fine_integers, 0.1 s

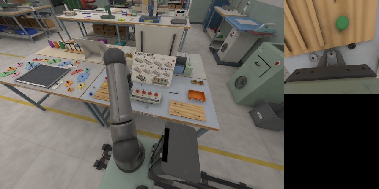R 241 -522 14, 0 0 -100, -12 -99 0, 29. Base. Camera -48 75 735, 16 -62 -77, -97 -25 0
24113,-52169,1363,31352,-1908,-31,2875,0,0,0

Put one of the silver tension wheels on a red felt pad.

23623,-51469,3463,31324,-2319,-32,2293,0,0,0
